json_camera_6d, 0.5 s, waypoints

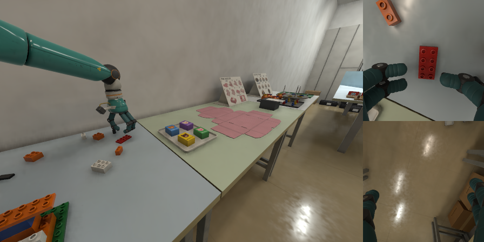R 501 52 -9, 0 93 38, -87 -19 45, 126, tips 0 -75 146, 12 74 147, -12 74 147. L -260 45 537, 4 93 36, -92 -10 38, 42, tips 0 30 130, 12 -29 130, -12 -29 130. Base. Head 22 22. Camera 293, 0 -92 -38
{"right": {"position": [0.501, 0.052, -0.009], "rotation": [-0.489, 0.327, -0.809, -0.872, -0.188, 0.452], "gripper": 0.126, "thumb": [0.000, -0.075, 0.146], "index": [0.012, 0.074, 0.147], "middle": [-0.012, 0.074, 0.147]}, "left": {"position": [-0.260, 0.045, 0.537], "rotation": [-0.390, 0.344, -0.854, -0.920, -0.103, 0.379], "gripper": 0.042, "thumb": [0.000, 0.030, 0.130], "index": [0.012, -0.029, 0.130], "middle": [-0.012, -0.029, 0.130]}, "base": [0.000, 0.000, 0.000], "head": [0.375, 0.392]}

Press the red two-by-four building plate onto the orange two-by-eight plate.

{"right": {"position": [0.501, 0.052, -0.009], "rotation": [-0.486, 0.329, -0.810, -0.874, -0.185, 0.450], "gripper": 0.126, "thumb": [0.000, -0.075, 0.146], "index": [0.012, 0.074, 0.147], "middle": [-0.012, 0.074, 0.147]}, "left": {"position": [-0.263, 0.054, 0.543], "rotation": [-0.388, 0.346, -0.854, -0.921, -0.104, 0.376], "gripper": 0.042, "thumb": [0.000, 0.030, 0.129], "index": [0.012, -0.028, 0.130], "middle": [-0.012, -0.029, 0.130]}, "base": [0.000, 0.000, 0.000], "head": [0.375, 0.392]}
